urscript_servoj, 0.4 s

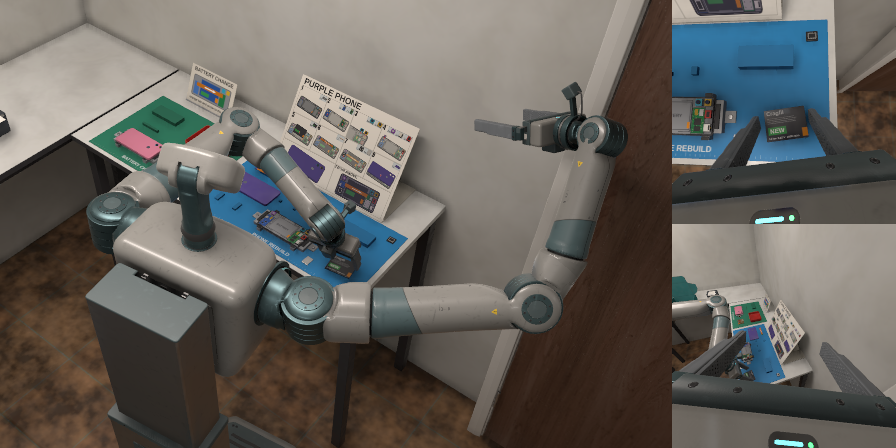R joints 101 66 -47 77 -54 91 -21, 591 -429 594, 44 78 -44, 83 -54 -13, 128. L joints 88 0 -107 110 -122 85 116, 522 -108 37, 42 0 -91, 0 -100 0, 83. Torso joints 729. Base. Camera -727 -650 1537, 64 29 -71, 46 -89 5
servoj([1.7597, 1.1538, -0.8229, 1.3376, -0.9501, 1.5900, -0.3749]) # right
rq_move(0) # right
servoj([1.5349, 0.0003, -1.8673, 1.9252, -2.1213, 1.4829, 2.0200]) # left
rq_move(90) # left
set_torso([0.729])
set_base([0.000, 0.000, 0.0000])

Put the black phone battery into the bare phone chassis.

servoj([1.7590, 1.1546, -0.8226, 1.3374, -0.9495, 1.5900, -0.3758]) # right
servoj([1.5291, 0.0003, -1.8711, 1.9222, -2.1301, 1.4778, 2.0196]) # left
set_base([0.000, 0.000, -0.0002])
